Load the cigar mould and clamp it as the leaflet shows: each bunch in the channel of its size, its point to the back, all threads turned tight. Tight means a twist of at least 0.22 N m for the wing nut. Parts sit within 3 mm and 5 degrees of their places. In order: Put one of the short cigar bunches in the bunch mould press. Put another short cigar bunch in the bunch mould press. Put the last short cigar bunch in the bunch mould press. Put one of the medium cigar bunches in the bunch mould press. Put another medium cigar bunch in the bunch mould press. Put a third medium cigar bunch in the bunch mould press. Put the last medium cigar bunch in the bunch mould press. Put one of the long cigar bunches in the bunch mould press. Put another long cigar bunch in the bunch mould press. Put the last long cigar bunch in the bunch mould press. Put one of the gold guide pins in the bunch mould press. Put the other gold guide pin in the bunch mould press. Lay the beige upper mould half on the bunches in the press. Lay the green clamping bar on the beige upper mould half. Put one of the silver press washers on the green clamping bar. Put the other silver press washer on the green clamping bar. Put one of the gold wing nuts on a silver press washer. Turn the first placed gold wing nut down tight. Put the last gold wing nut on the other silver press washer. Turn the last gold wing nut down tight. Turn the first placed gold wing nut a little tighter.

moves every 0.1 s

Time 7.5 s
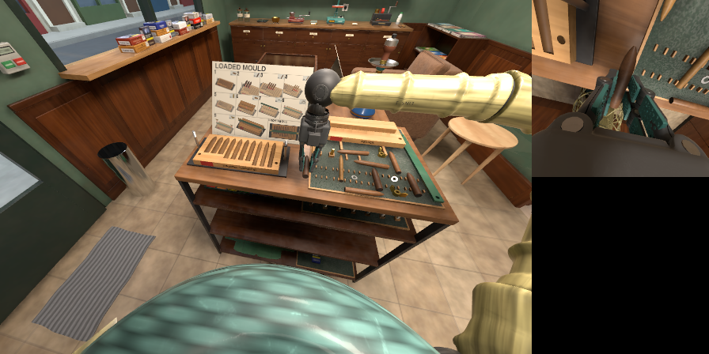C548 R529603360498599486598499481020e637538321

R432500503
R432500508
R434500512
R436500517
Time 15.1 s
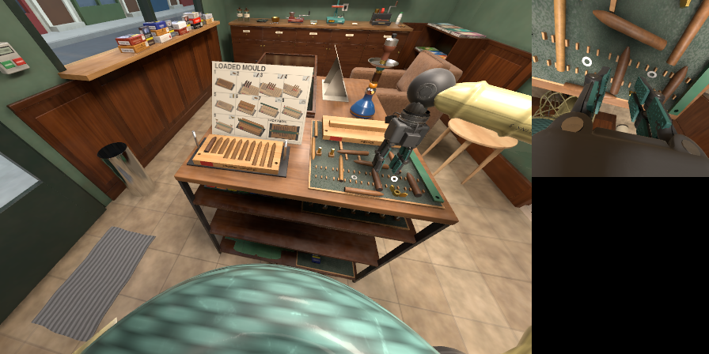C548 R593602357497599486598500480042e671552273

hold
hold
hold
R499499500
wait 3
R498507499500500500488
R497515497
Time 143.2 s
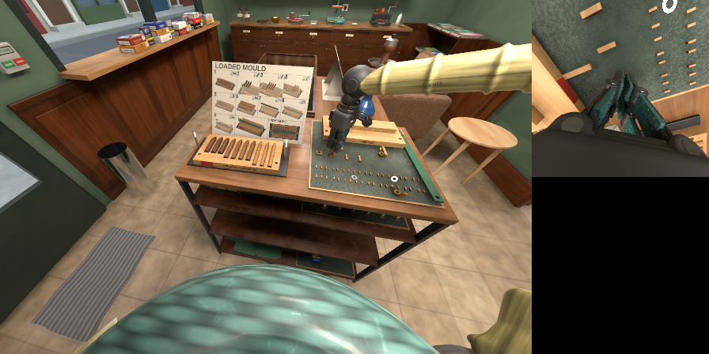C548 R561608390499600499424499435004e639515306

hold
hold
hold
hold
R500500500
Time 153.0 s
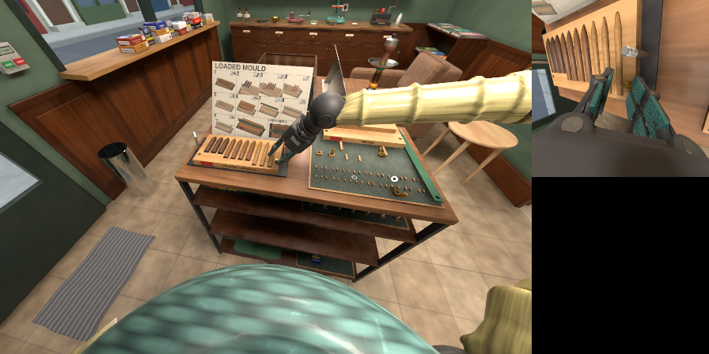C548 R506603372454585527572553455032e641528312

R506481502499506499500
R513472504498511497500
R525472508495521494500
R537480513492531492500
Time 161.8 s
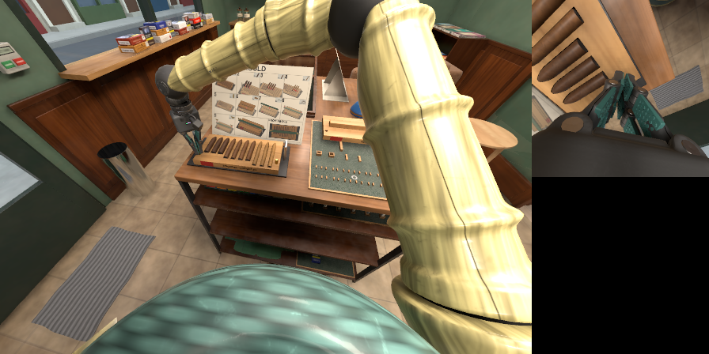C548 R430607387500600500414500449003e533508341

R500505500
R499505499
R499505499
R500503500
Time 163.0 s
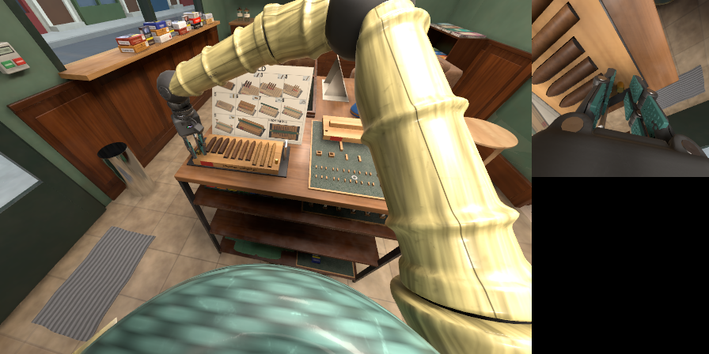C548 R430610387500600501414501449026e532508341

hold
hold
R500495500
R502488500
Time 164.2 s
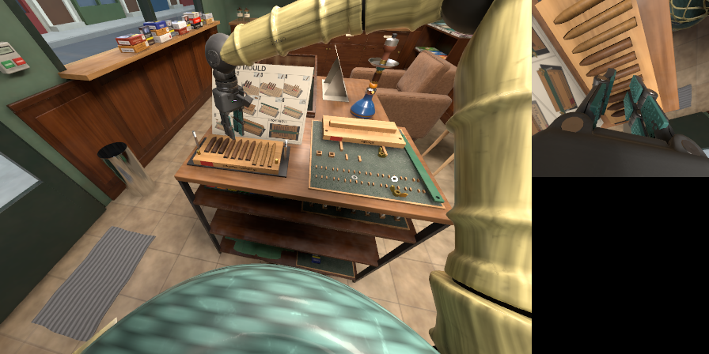C548 R467590390500600501424500435026e568499335

R568500510500491499500
R568501512499491499500
R569501513499491500500
R568501513499491499500e550509485
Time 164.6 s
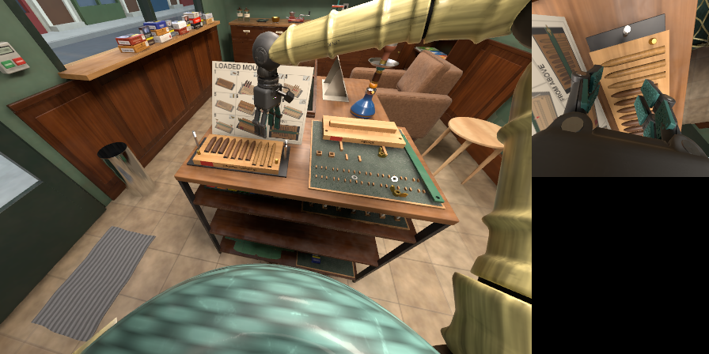C548 R497590394499600500434500425064e594502330

R568500514500491499500e546509484
R566500516500490499500
R567501517499490499500
R567502518500491499500
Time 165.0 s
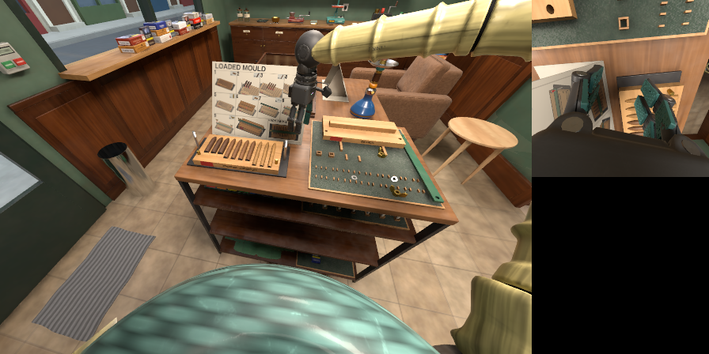C548 R530591402500600500447500415064e614508323

R566501519500491499500
R565500520500491499500
R565501521500491499500
R565502522500491499500
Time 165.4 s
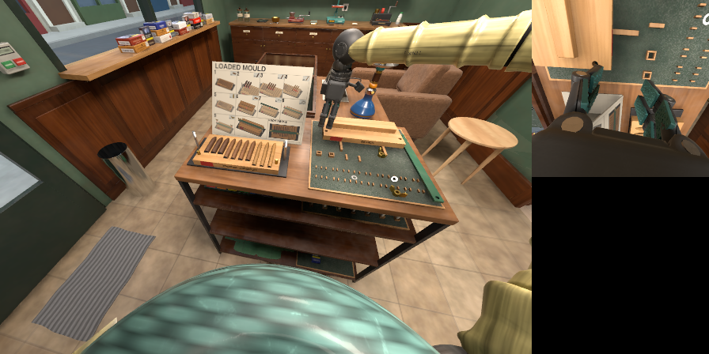C548 R555591410499600500458500409064e628515316

R565504523500491499500
R563507524500491499500
R561508525500491499500
R558509525500492499500
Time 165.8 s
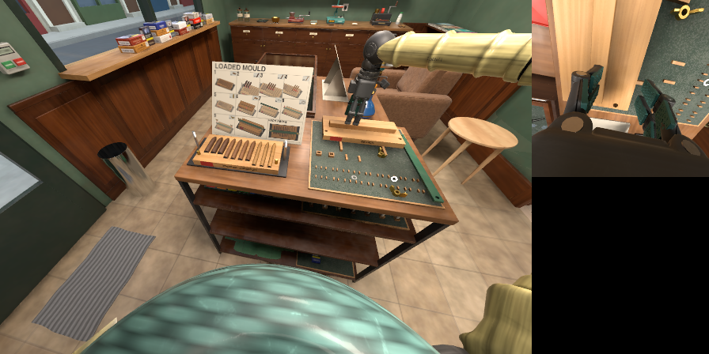C548 R586594422499600500473499404064e636523313

R549507521500493499500
R538506517500495499500
R522503511501497499500
R509501506501498499500
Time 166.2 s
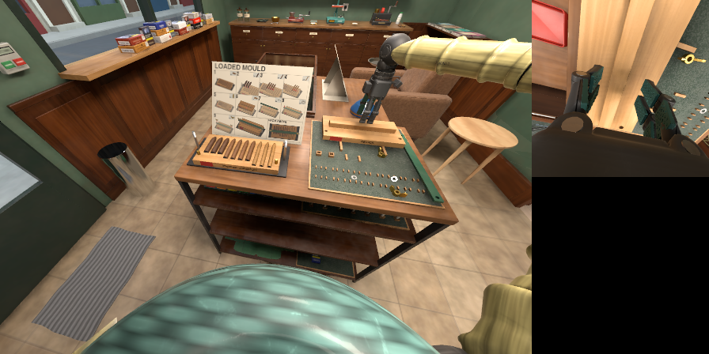C548 R601596428500600499480499402064e638528314

R502500502
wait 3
R499499500
hold
R499499500
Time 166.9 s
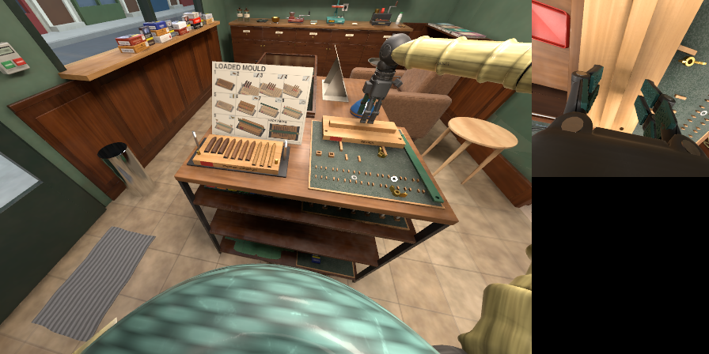C548 R601596428500600500480500402064e638528314

hold
R499499500
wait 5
R499506500500500500484
R500513500
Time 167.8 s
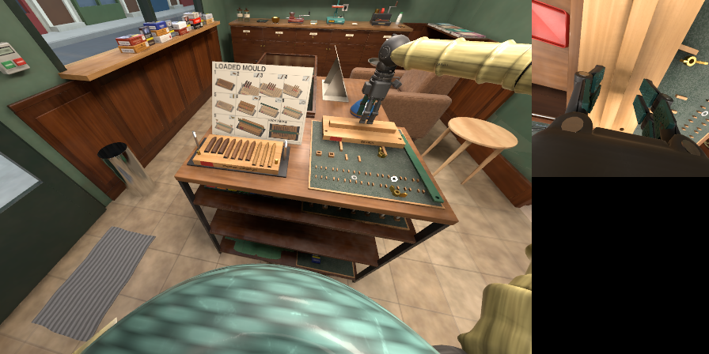C548 R601598428500600500480500402051e638529315

R500520500
R500523500501500501500
R499519499
R500511499
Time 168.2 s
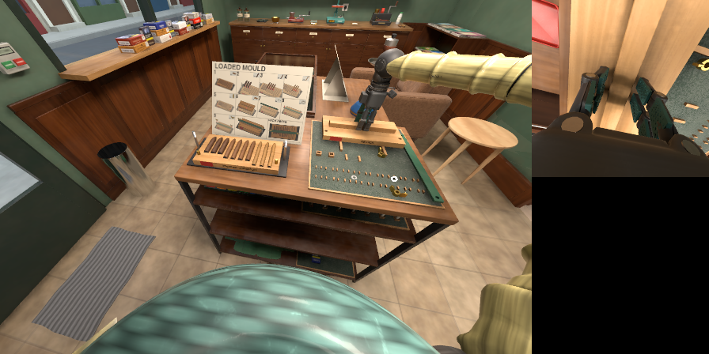C548 R601606428499600500480500402048e640532315

R500504500
hold
hold
R499499500500500500460
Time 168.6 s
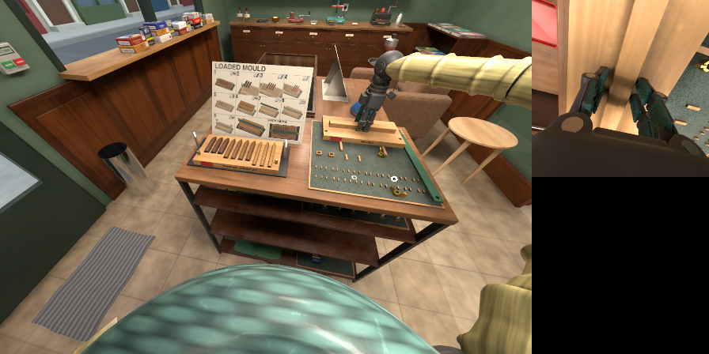C548 R601607428499600501480500402048e640533315

R499499499500500500460
R499499499500500499460
R500499500500500499490
R500499500500500500490
R500499500500500500490
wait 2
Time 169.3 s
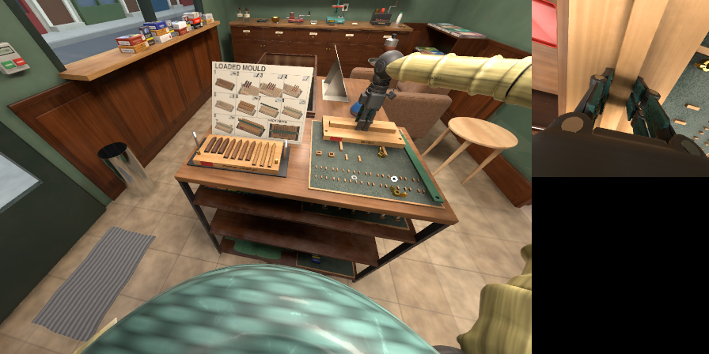C548 R601607428499600500480500402032e640533315

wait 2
R499497498
R499492494
R497479485
R494465475
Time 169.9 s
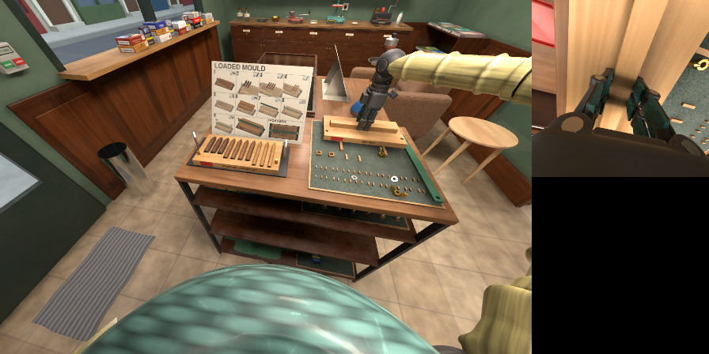C548 R601605425499600500480500402032e641531312

R487451463
R480447455
R471452453
R463461455
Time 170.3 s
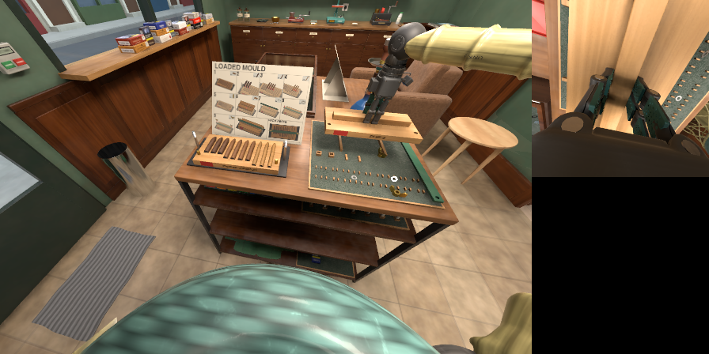C548 R595588410500600501480501402032e647522299

R455475461499499500500
R449486467
R445493474500499500500
R442495479
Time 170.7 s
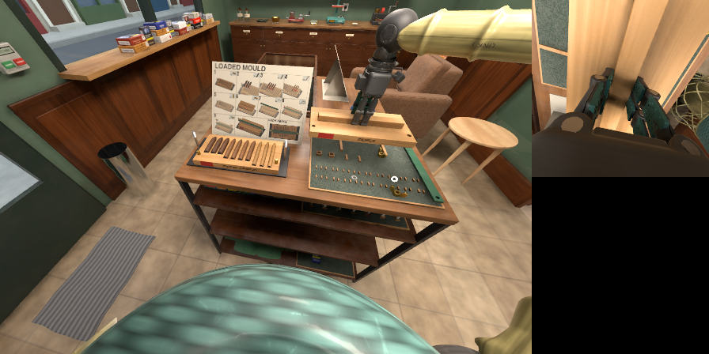C548 R572580392500600501480501402032e645515296

R440496483
R439496487
R439497491
R439497494
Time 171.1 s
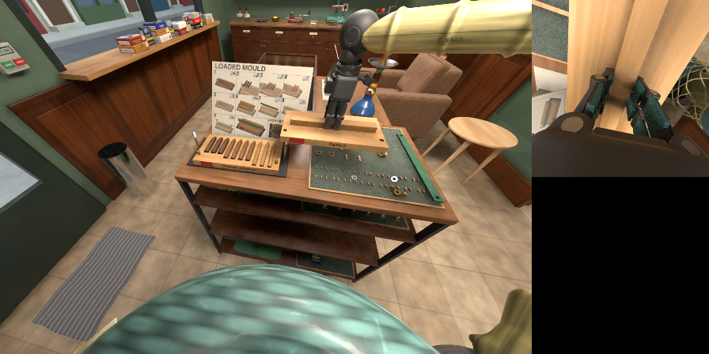C548 R547580387500600501480501402032e634508305

R438497497
R438497499500498500500
R438497500
R438497501
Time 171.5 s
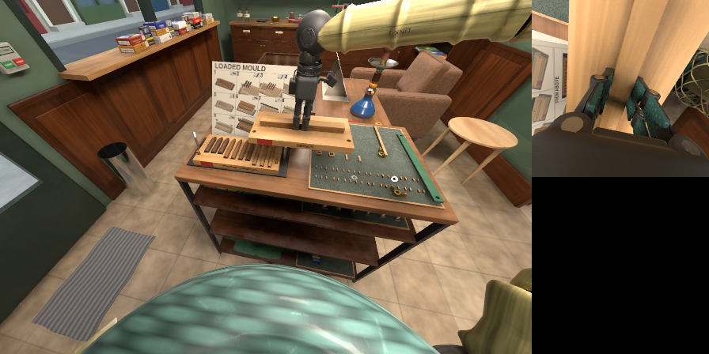C548 R524580386500600500481500402032e616502316

R439497503
R438497505
R439497506
R440498506
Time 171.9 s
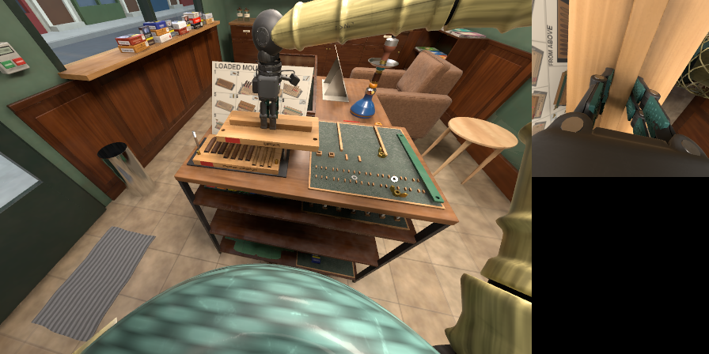C548 R495580388501600500482500402032e595500327

R443501506
R448507507
R461517506500499501500
R472526504
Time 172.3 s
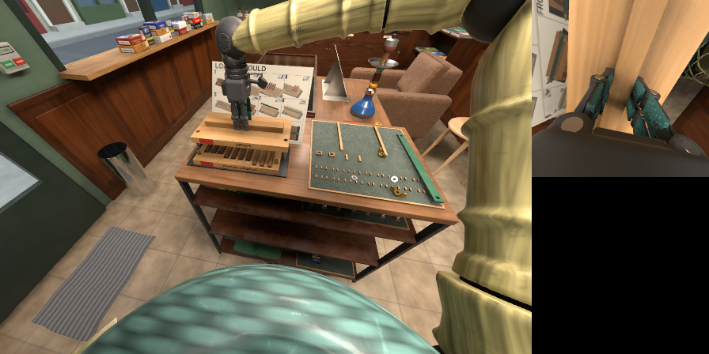C548 R475583391501600500482500402032e577502335

R485531502
R493528501500500500500
R497518500
R499508499
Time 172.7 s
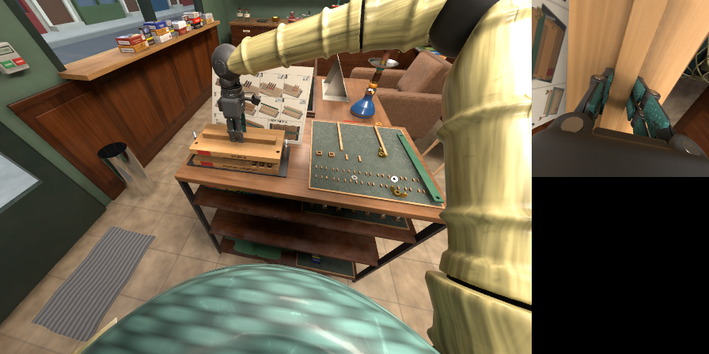C548 R469597392500600500482500402032e572507340

hold
hold
hold
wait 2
R500498499
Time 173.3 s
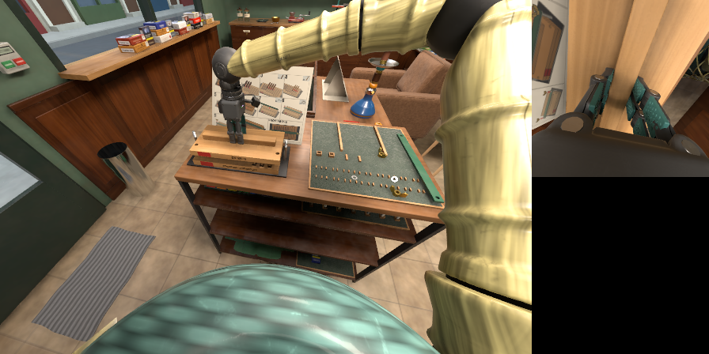C548 R469598392500600500482500402032e572508340

hold
R500497499
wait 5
R500498499
R499499499
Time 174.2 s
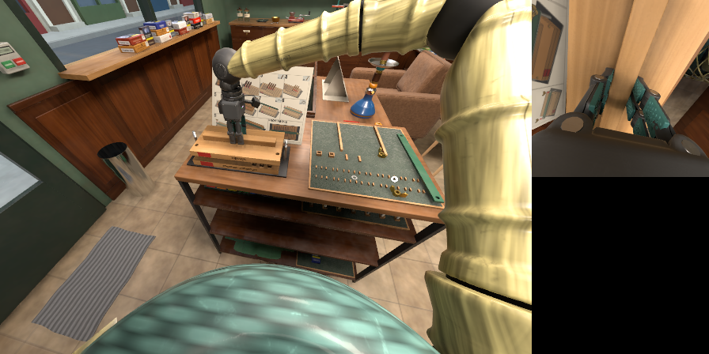C548 R469598392500600500482500402032e573508340

R498500499
R499501499
R500502499
R500502500
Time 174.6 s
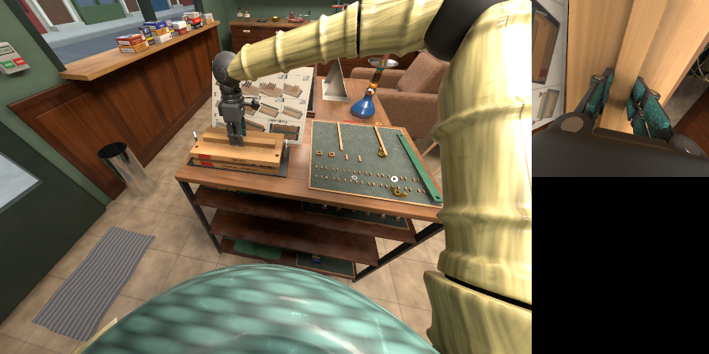C548 R469600392500600500482500402032e572508341

R500502500
R500502500
R500502499
R500502499
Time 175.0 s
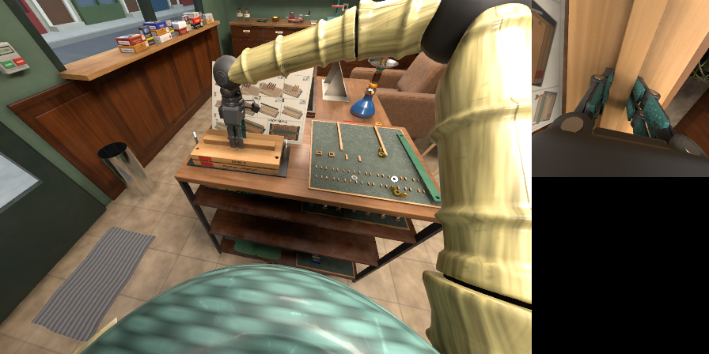C548 R469603392500600500482500402032e572510341

R500502500
R500502500
R500501499
R500499499
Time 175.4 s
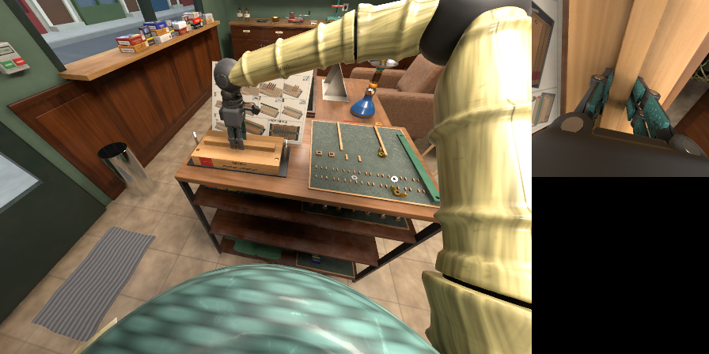C548 R469604392500600500482500402032e572510342

hold
hold
R500502500500500500514
hold
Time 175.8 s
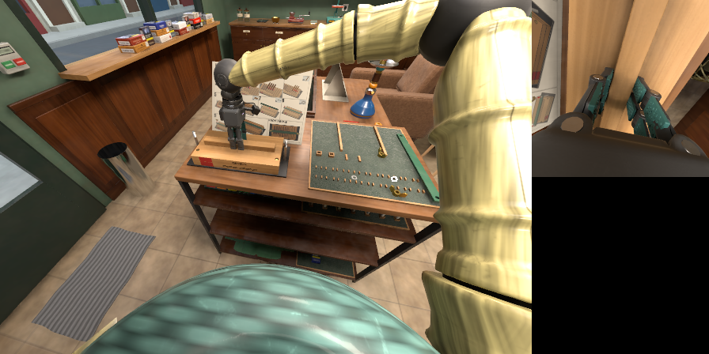C548 R469604392500600500482500402042e572511342

hold
hold
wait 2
R500495499
R501489499
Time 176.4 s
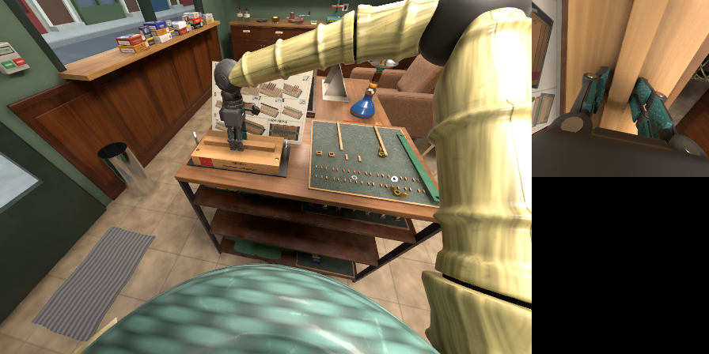C548 R469604392500600500482500402046e572510342

R503478499500501500500
R508470500500502500500
R522471499500506500500
R536479497500510500500
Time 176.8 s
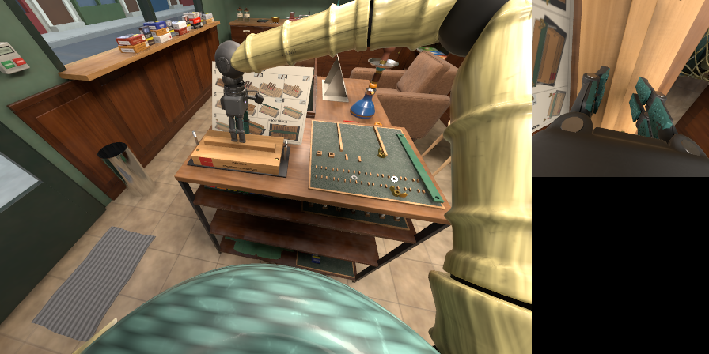C548 R472594392500600500480500402046e577505338

R552488496500513499500
R562496495500516499500
R567499496500518500500
R569500496499518500510e548493471
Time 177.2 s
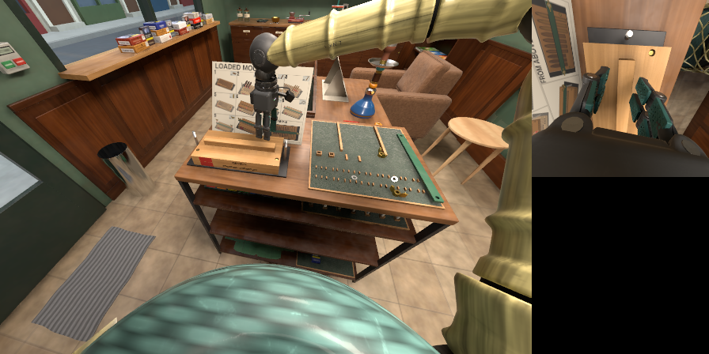C548 R499590390500600501456501410046e597501327

R569500495499518499500e545494469
R568500494499519499500
R569499495499519499500
R569499496500518499500
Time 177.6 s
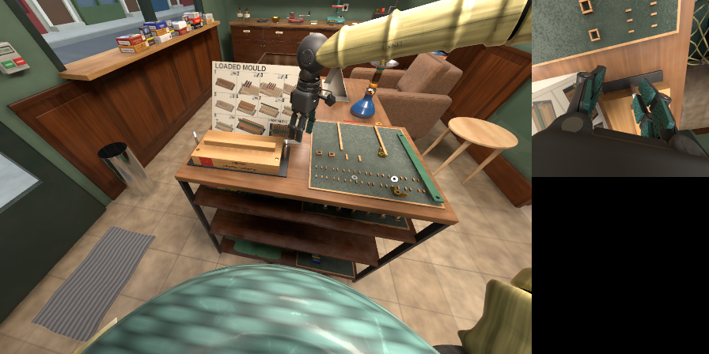C548 R530590387500600500432500426056e618500313

R569500495500518499500
R569500495499519499500
R570500495499519499500
R570500495499518499500
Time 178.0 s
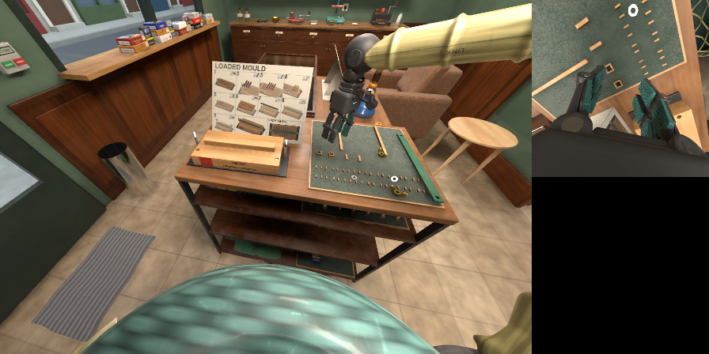C548 R560590385500600499415499448056e636503297

R569500495499518499500
R569501495499518498500
R569503495500518498500
R570506496500519499500
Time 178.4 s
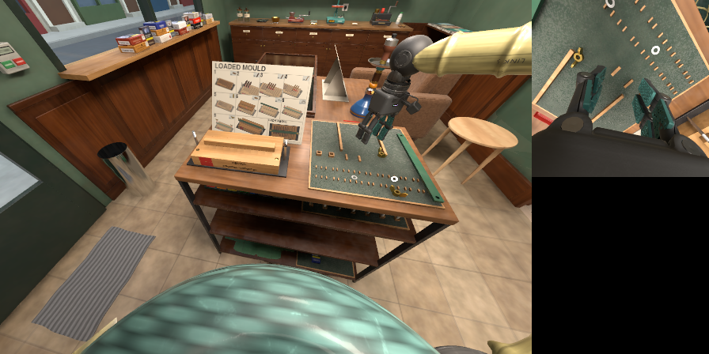C548 R590591383500600499404499473056e650509282

R569509495499519499500
R569513495499519499500
R568513496500518499500
R565513495500517499500
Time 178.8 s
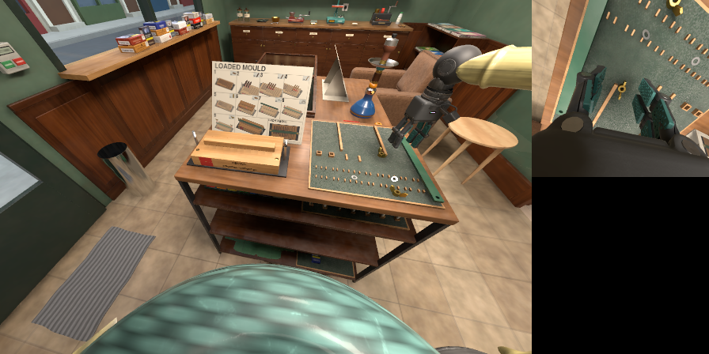C548 R620596381499600498400499501056e660517270

R555511496499515498500
R543508498499512498500
R526504499500507499500
R512501499500503499500
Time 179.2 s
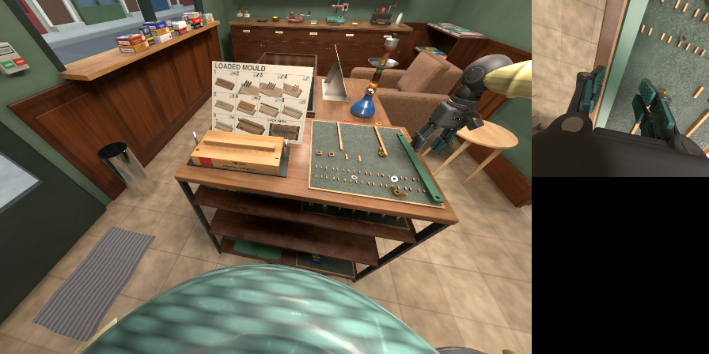C548 R638599379499600497402499518056e664522265

R505500500
hold
hold
hold
hold
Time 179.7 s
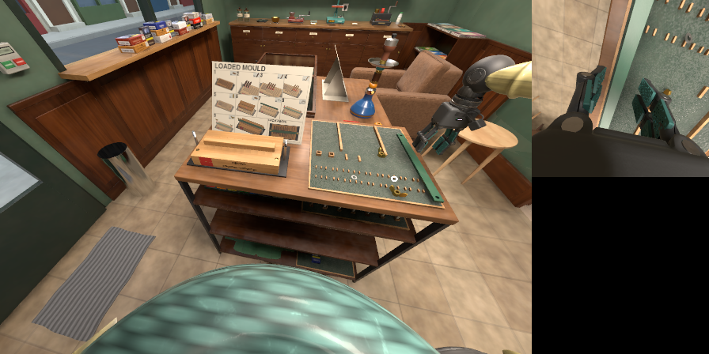C548 R640600379499600497402500519056e664522265

hold
R498499500
hold
hold
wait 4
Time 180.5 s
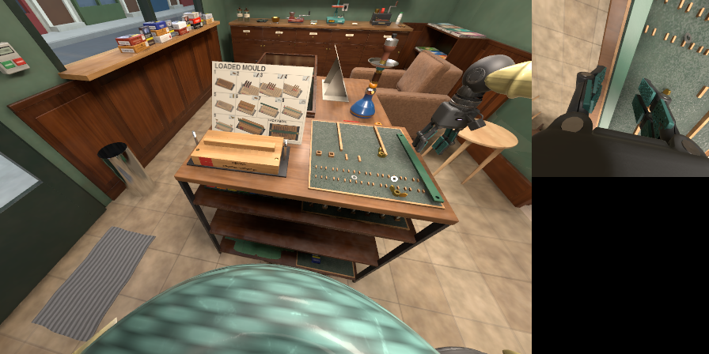C548 R640600379500600497402500519056e664522265

R499505501500500500486
R500511502
R500519502500501500500
R500525502
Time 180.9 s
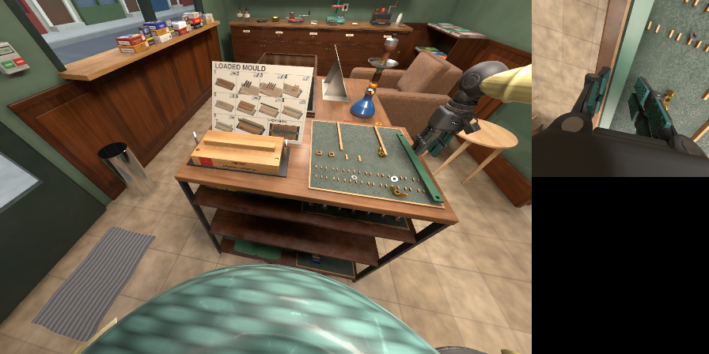C548 R640605380499600497402500520042e664523266

R500525501
R499521500
R499514499
R499508499
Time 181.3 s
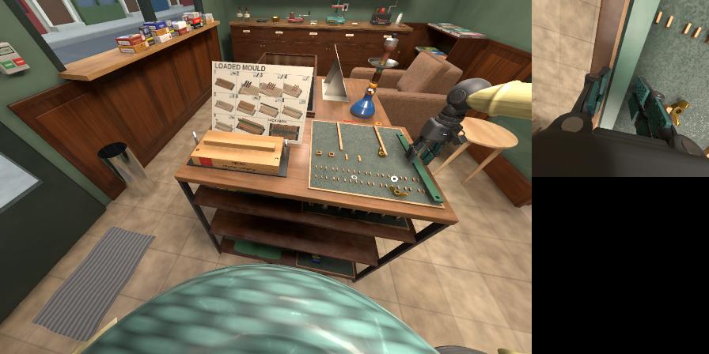C548 R640614380499600497402500520042e664526268

hold
R500500500
R500499500500500500460
R499499500500500500460
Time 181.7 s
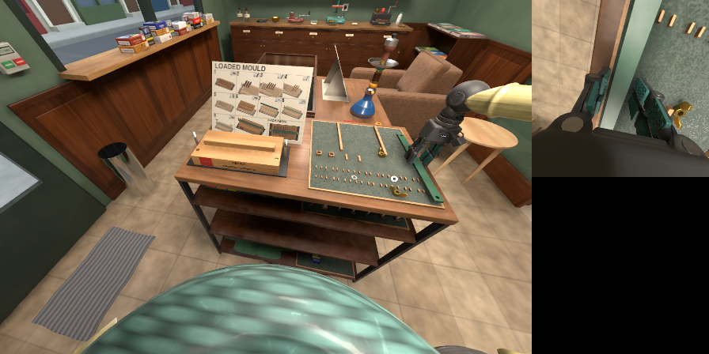C548 R640615380499600497402500520037e665526268

R499499500500500500463
hold
hold
hold
R497496500
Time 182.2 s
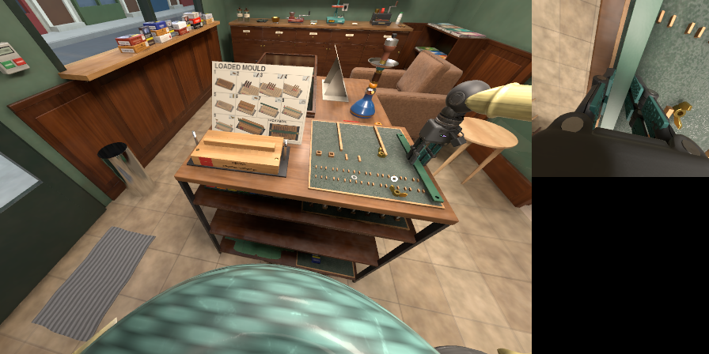C548 R640615380499600497402500520028e665526268

R493491499500498500500
R483478498500495500500
R472465497500493499500
R458453495501490499500
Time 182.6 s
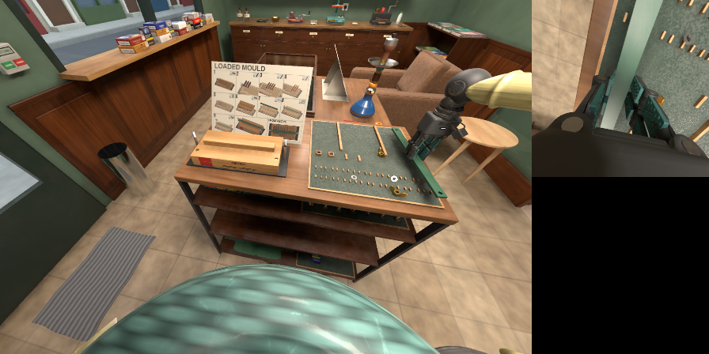C548 R631605379500600497401500512028e663522268

R448451495500487500500
R441458495500485500500
R439469495500484500500
R439482496500484501500
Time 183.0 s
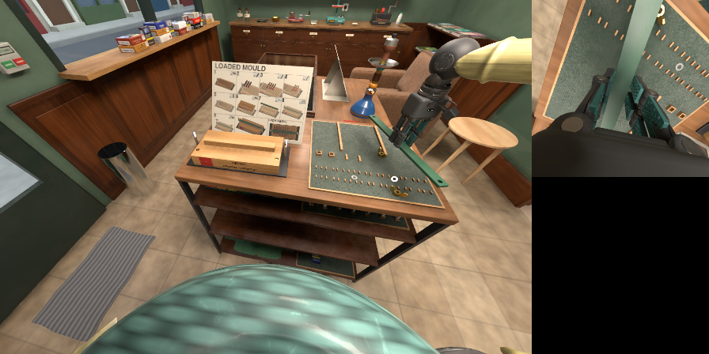C548 R610591377501600498400501492028e657512270

R438491497500484501500e484488521
R438497498500484500500
R438498499500484500500
R437498500500484501500
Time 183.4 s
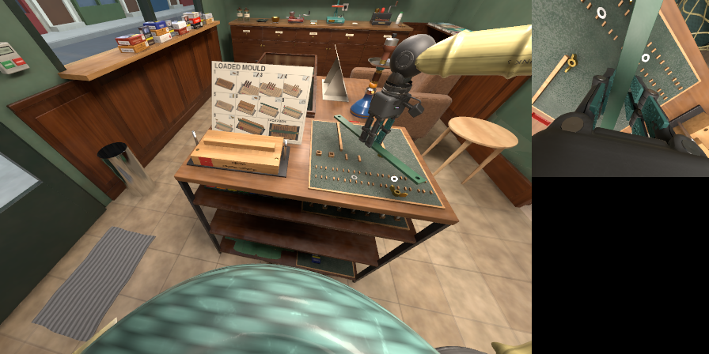C548 R580589376502600499407501465028e649506280

R437498501500484501500
R438498502500484501500
R438498502500484501500
R437498503500484501500
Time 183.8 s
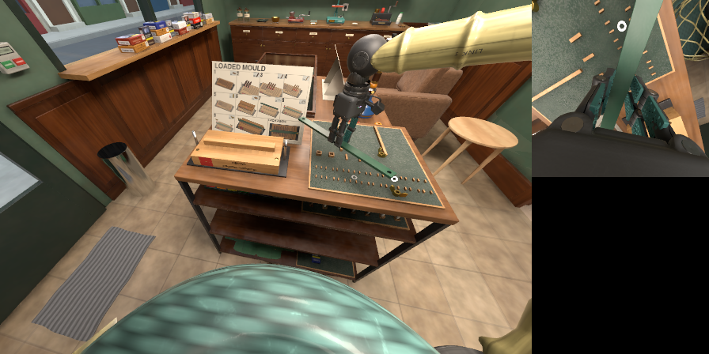C548 R553589377501600499418500443028e636500294

R437498505500484501500
R438498506500484501500
R438498506501484501500
R439498507501485501500
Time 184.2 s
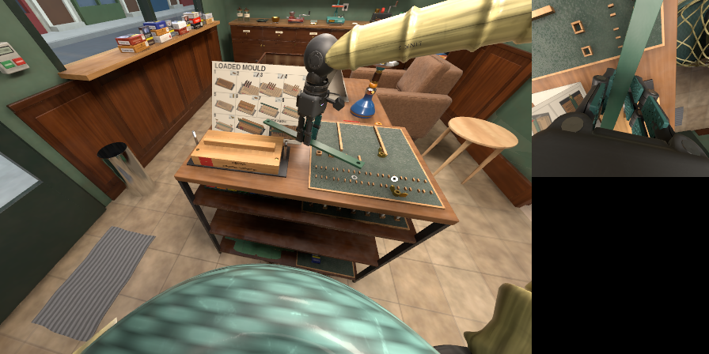C548 R527589380501600499435500424028e620497309

R439498509500485500500
R438499510500484500500
R438499510501484501500
R439498511501484501500
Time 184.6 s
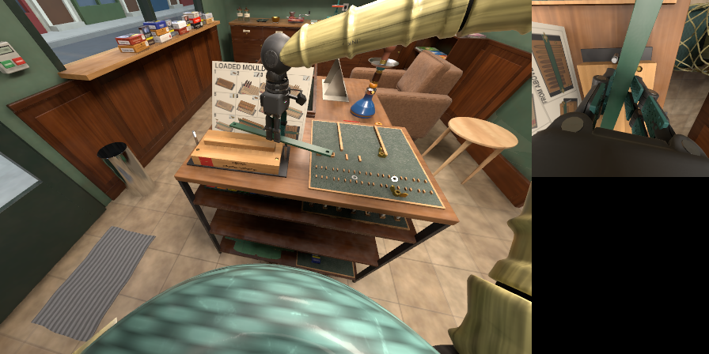C548 R500589384501600500455501411028e601498323

R440498512500484501500
R442500512500485501500
R446501512500486501500
R456501510501489501500
